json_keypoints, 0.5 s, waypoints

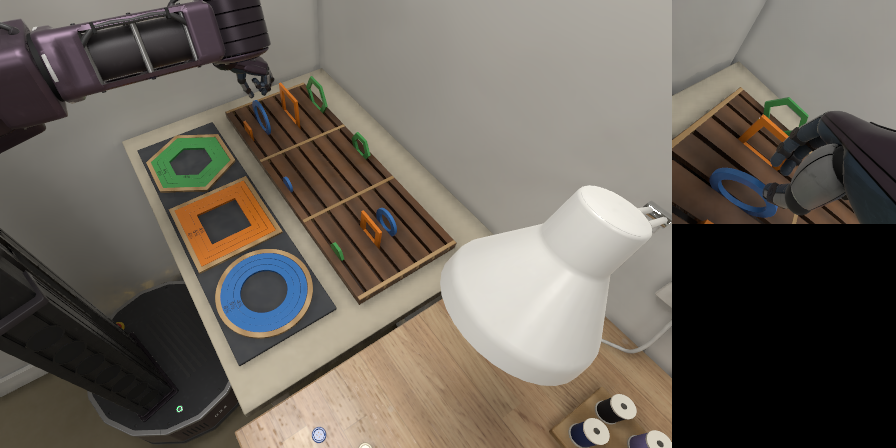R 529 -28 987, 0 0 -100, 96 -27 0, 15, tips 12 25 105, 20 53 105, 5 53 105, -8 33 56, -18 33 50. Base. Camera 78 -711 1567, 42 40 -82, 68 -73 -1
{"arm": {"points": [528.3, -28.2, 1106.8, 511.8, -23.6, 986.7, 545.8, -33.0, 986.9], "thumb": [12.5, 25.4, 104.6], "index": [20.0, 53.2, 104.8], "middle": [5.4, 53.3, 105.4], "ring": [-8.3, 33.5, 55.9], "little": [-18.2, 32.6, 50.5]}, "base": [0.0, 0.0, 0.000]}

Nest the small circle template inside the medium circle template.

{"arm": {"points": [526.3, -29.8, 1075.6, 517.0, -27.2, 955.6, 536.3, -32.3, 955.6], "thumb": [12.6, 34.0, 104.7], "index": [20.0, 45.4, 105.8], "middle": [5.5, 43.8, 105.5], "ring": [-8.3, 33.5, 56.1], "little": [-18.0, 32.4, 50.7]}}
